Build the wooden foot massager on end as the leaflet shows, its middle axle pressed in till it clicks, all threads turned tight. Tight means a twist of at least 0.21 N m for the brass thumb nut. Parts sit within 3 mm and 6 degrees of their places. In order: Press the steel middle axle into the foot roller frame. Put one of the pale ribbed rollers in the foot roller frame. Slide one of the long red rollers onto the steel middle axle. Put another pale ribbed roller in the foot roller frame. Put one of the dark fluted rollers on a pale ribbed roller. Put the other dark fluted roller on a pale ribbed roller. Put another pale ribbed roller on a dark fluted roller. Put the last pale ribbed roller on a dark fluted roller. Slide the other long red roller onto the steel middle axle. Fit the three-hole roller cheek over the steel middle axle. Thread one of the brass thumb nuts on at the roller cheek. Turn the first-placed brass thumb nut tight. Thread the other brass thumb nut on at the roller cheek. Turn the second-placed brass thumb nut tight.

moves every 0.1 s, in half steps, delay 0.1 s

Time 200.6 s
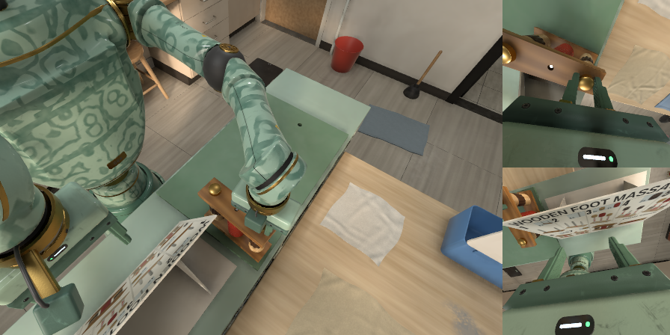C558 R450594267500600499442500418080e380546250 L510631295500600500581500442026e488587363

L498500500500612500500
L498500500498612500500e500508500
L498500501498600500500
L498500501498584500500
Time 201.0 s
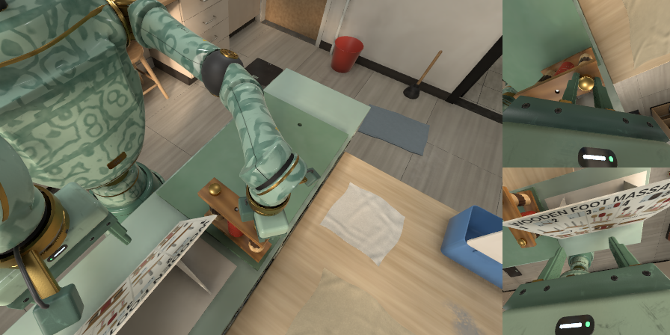C558 R450594267500600499442500418080e380546250 L510631295500600501514500401026e487589362

L498502501498574500500
L498502501498570500500
L498502501500570500500
L498504501500572500500
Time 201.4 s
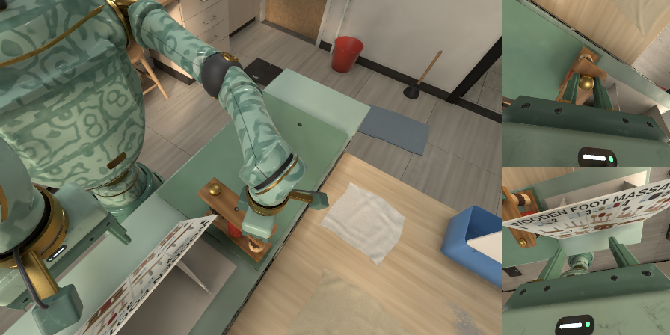C558 R450594267500600499442500418080e380546250 L510631295501600500463500407026e487590362

L498504501500572500500
L500504502500570500500
L500504502500552502500
hold
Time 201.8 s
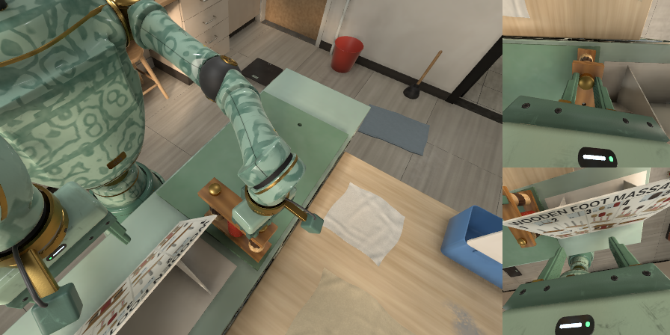C558 R450594267501600499442500418080e380546250 L509631295500600501424501435027e486592361

L500504500498506500500
hold
hold
L500504500500524500500
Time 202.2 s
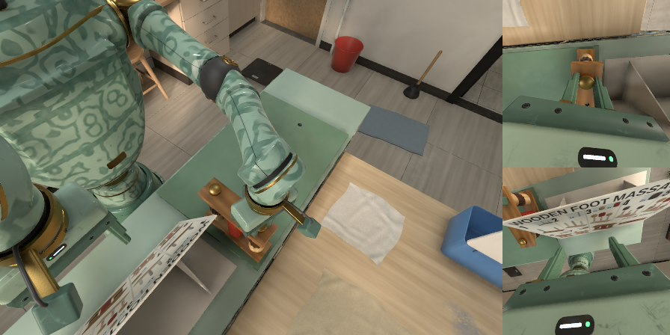C558 R450594267501600499442500418080e380546250 L509631295501600500420501440027e486592362

L500504500500550500500
L500504500500562500500
L500504500500562502500
L500504500500542502500
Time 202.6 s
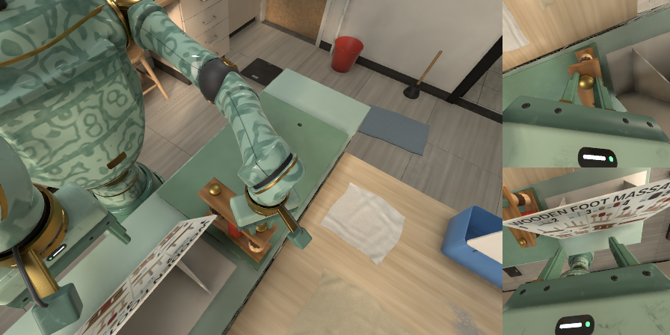C558 R450594267500600499442500418080e380546250 L509631295501600500407501463027e486593361

hold
hold
hold
L500504500498534500500
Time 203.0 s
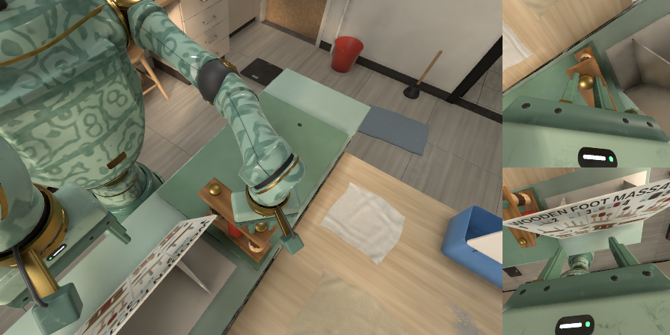C558 R450594267501600499442500418080e380546250 L509631295500600501402500481027e485593361

L500504500498562500500
L500504500500550500500
hold
hold
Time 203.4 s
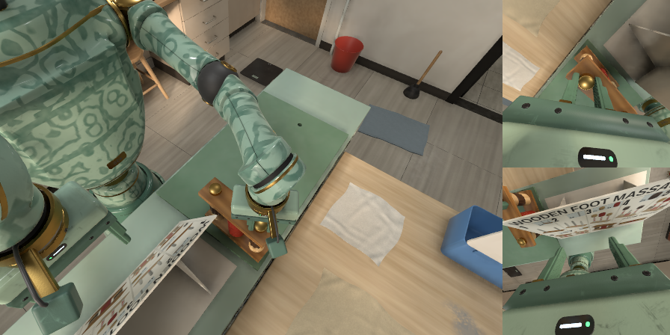C558 R450594267501600499442500418080e380546250 L509631295501600500400500510027e485594360

hold
hold
L500504500500502502514
hold
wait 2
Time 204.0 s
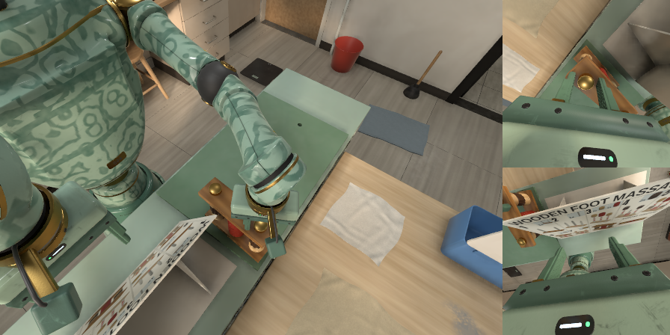C558 R450594267501600499442500418080e380546250 L509631295500600500401500511040e485594360

L500502500
L500492500
L500478500
L502454500
L507438504
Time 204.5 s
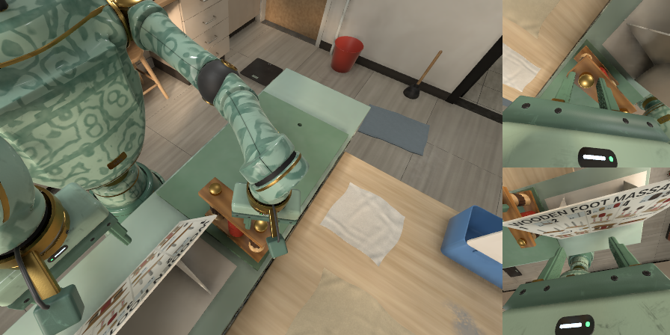C558 R450594267500600500442500418080e380546250 L509628295500600500401500511040e485593360

L525438506
L542450512500500498540
L543460527500500498540
L529464544498500500540
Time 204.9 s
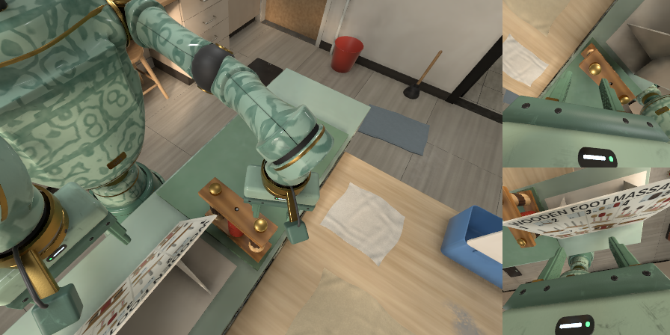C558 R450594267500600499442500418080e380546250 L516617297500600500401500511067e484583358

L501464564498500500529e563500579
L473470578e574488604
L454480581e564470610
L452486573
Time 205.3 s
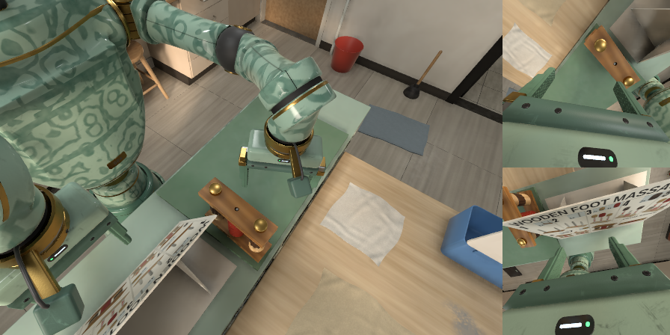C558 R450594267500600500442500418080e380545250 L515610310501600499401502511110e494582372

L462490555
L476494533503500503500
L488498516e504486517
L494500507
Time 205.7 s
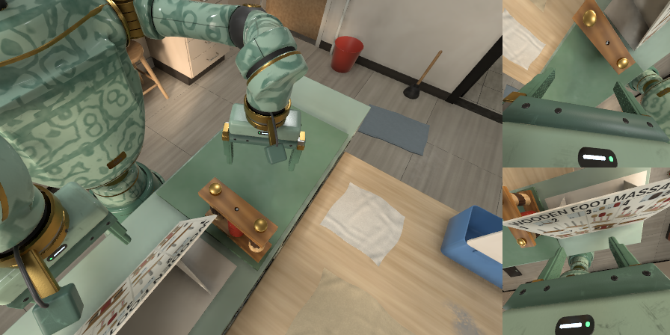C558 R450594267500600500442500418080e380545250 L508608320501600500401501511110e501578387

hold
hold
hold
hold
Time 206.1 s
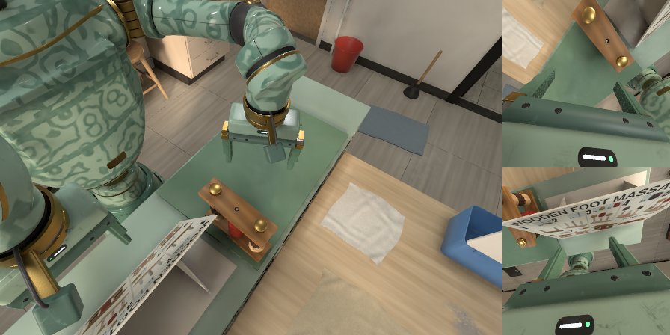C558 R450594267500600499442500418080e380545250 L508608320500600500401500511110e501576388

L498500500
hold
L498500500
L498500500
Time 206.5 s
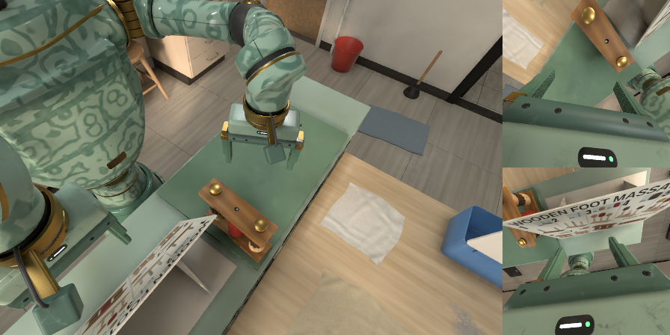C558 R450594267500600499442500418080e380545250 L508608320500600500401500511110e501576388

hold
hold
hold
hold
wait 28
done
